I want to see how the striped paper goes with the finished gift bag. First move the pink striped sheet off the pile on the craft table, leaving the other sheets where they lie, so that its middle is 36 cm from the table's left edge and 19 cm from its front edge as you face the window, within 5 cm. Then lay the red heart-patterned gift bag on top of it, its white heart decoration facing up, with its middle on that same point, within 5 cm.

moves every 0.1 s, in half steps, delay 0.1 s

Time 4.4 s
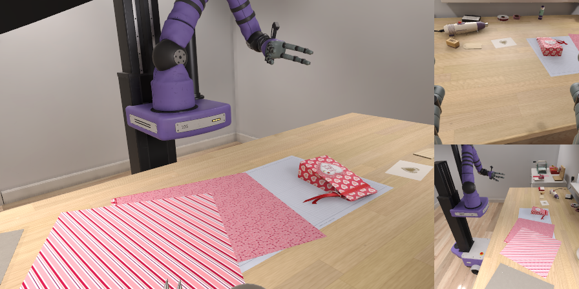C517 R556516542538523410409491459126t518426647i518574647m482574647r482426647e492434570

hold
R502500483t500506500i500494500m500494500r500506500
R506502458502500501500t500512500i500489500m500489500r500511500
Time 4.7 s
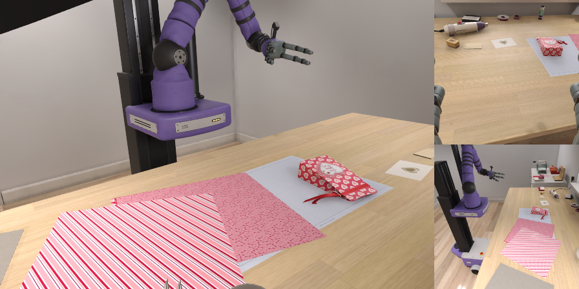C517 R556516542538523410409491459126t518426647i518573647m482573647r482427647e492434570

R508504432504502500500t500511500i500489500m500489500r500511500
R506506415504502500500t500509499i500490499m500490499r500510499
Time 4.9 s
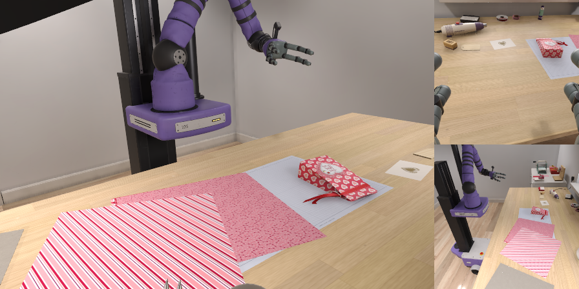C517 R557517536538524410409491459114t518435647i518565647m482565647r482435647e492434568

R505506403504502500500t500506500i500489500m500489500r500511500
R500506399506502501500t500505500i500489500m500489500r500511500
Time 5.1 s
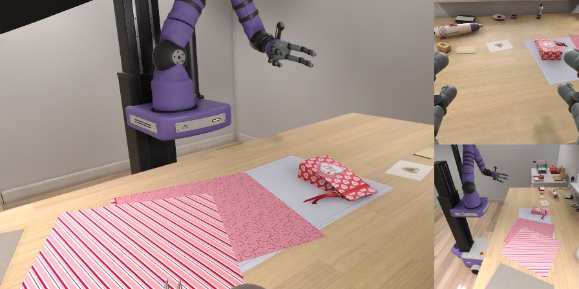C517 R557517526537525411409492460103t518440647i518559647m482559647r482441647e493432564

R497506397506502501500t500505500i500488500m500488500r500512500
R491506396506502501500t500507500i500489500m500489500r500511500
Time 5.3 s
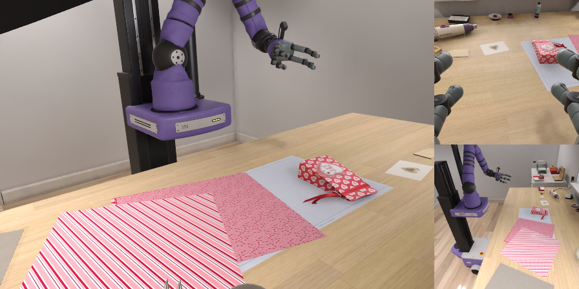C517 R558518514536528411408492461093t518444647i518552647m482552647r482448647e493430559

R485508398506502501500t500508500i500490500m500490500r500510500
R481508398506502501500t500508500i500495500m500495500r500505500
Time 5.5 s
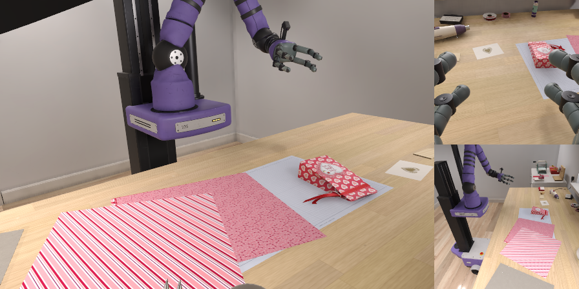C517 R557519503535530411408493462081t518448647i518545647m482545647r482455647e493429554

R477506400506502501500t500509500i500496500m500496500r500504500
R472508402506502501500t500501500i500499500m500499500r500501500e492490464
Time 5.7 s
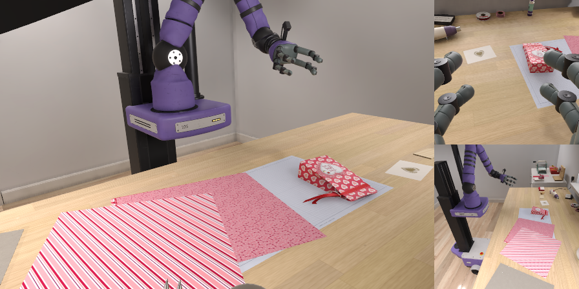C517 R554520491534532412408493462073t518453647i518542647m482542647r482458647e493428550

R465508403506502501500t500506500i500484498m500484498r500516498e491492466
R462508404506502501500t500502500i500499500m500499500r500501500
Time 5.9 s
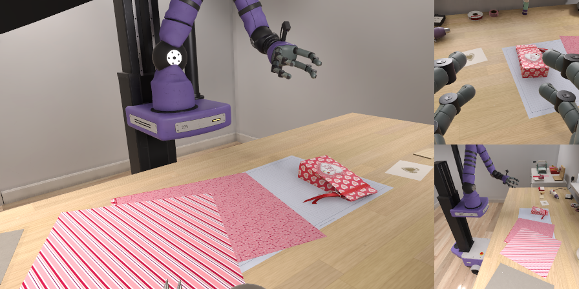C517 R551521480533534412407494463069t518455647i518541647m482541647r482459647e492427545

R457508405506502501500t500507499i500493499m500493499r500507499
R451508407506502501500t500502500i500507501m500507501r500493501
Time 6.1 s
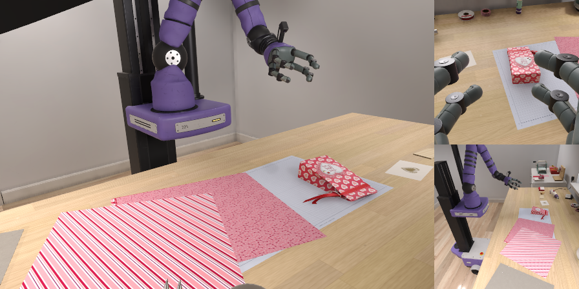C517 R547522469532537413407494464060t518458647i518535646m482535646r482465646e491426541

R447508412507502499500i500505500m500505500r500495500
R443508414509502500500
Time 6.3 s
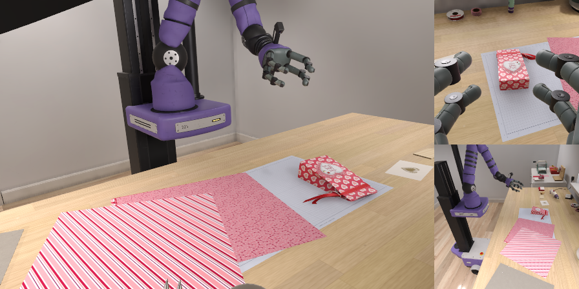C517 R541523459531539413407495464060t518461646i518536647m482536647r482464647e490425536

R442508416508502502500
R438508416506504501500
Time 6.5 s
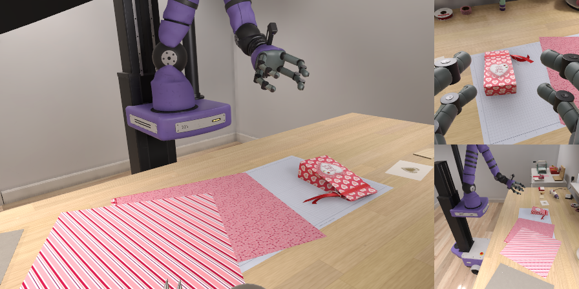C517 R535524450530542414406496465063t518460647i518539646m482539646r482460646e488425531

R433508420506504501500
R430508426506502501500
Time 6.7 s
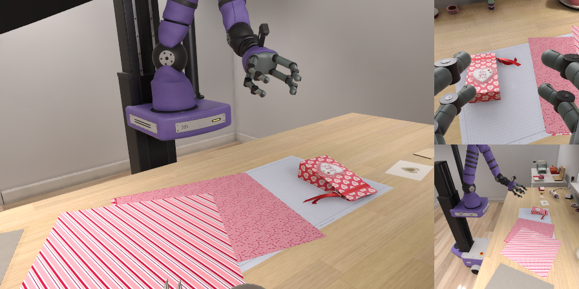C517 R528526440529544415406496466064t518460647i518540646m482540646r482460646e487424527

R438506441506502501500
R458504460
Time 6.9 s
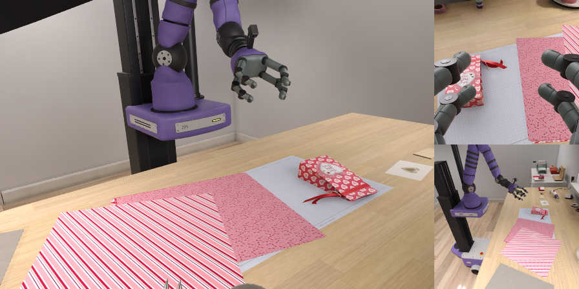C517 R520527432528546416406497467064t518460647i518540646m482540646r482460646e486424522

R471502474502500501500
R474502475502500501500
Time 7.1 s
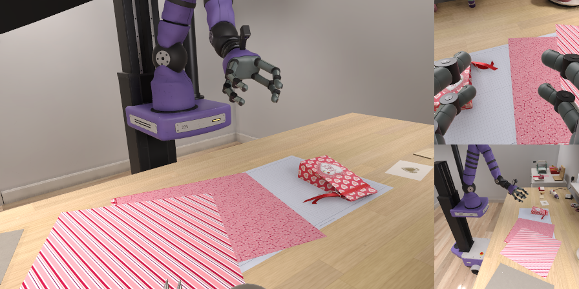C517 R516527429528547416406497467064t518460647i518540646m482540646r482460646e484424519

R473504475502502501500e479498471
R473504475503502499500e460496459
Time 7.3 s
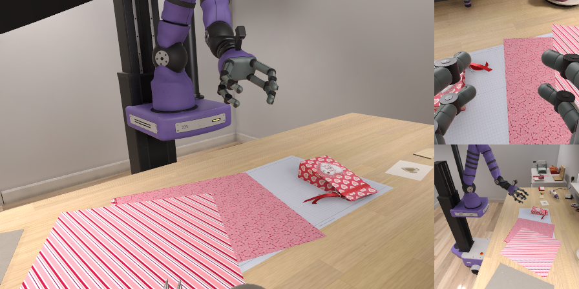C517 R513528426527548417406497467064t518460647i518540646m482540646r482460646e484424517

R472502476503502499500e450496458
R474502480502500501500e450496463
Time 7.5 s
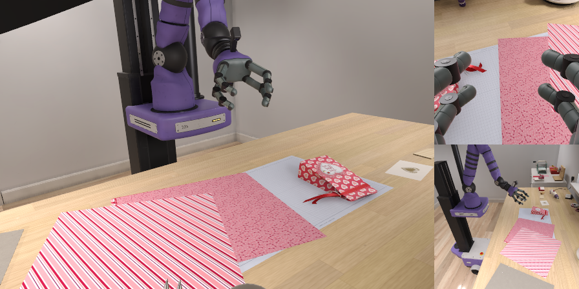C517 R510528423527549417405498468064t518460647i518540646m482540646r482460646e480424512

R475500478502500501500e448498466
R473502477e449500469
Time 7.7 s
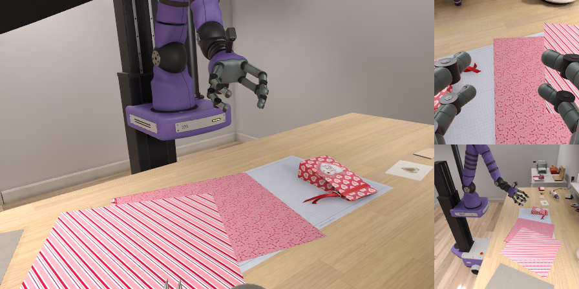C517 R507529421526550417405497468064t518460647i518540646m482540646r482460646e474424508

R471502478503500499500e449502472
R473502479504500500500e448502471
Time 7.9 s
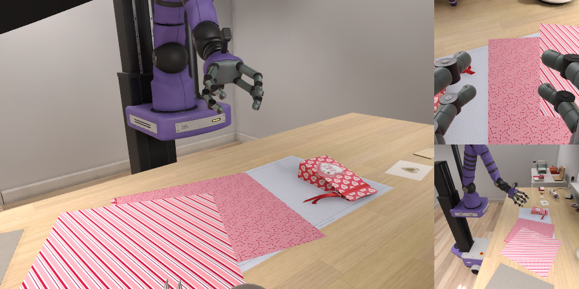C517 R505529419526550418405498468064t518460647i518540646m482540646r482460646e469424505

R469502477e441506470
R464504474502502501500e435510469
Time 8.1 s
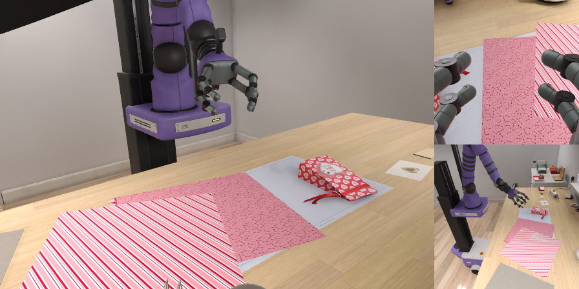C517 R502529416526551418405498468064t518460647i518540646m482540646r482460646e463424502

R460504473502502501500e433512472
R460504473504502500500e436512476
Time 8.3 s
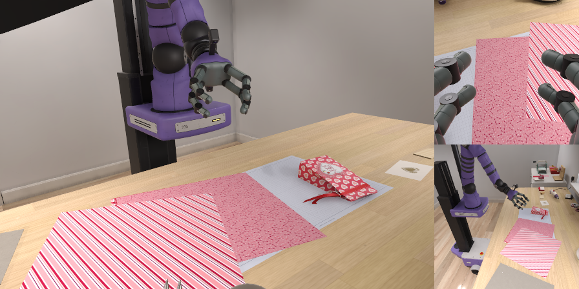C517 R497529413525552418405498469064t518460647i518540646m482540646r482460646e456425498

R452504466e427516476
R434506457504500500500e409524475
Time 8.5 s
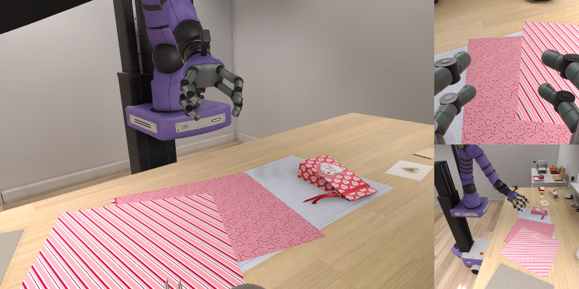C517 R493530410524554419405498470064t518460647i518540646m482540646r482460646e449426495

R418508449506502501500e397532481
R411508445506502501500e403534488
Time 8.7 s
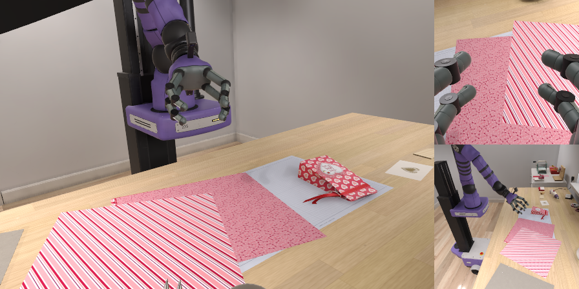C517 R485531405524555420405498470064t518460647i518540646m482540646r482460646e439429493

R410508447506502501500e416532493
R409510450506502501500e423532496
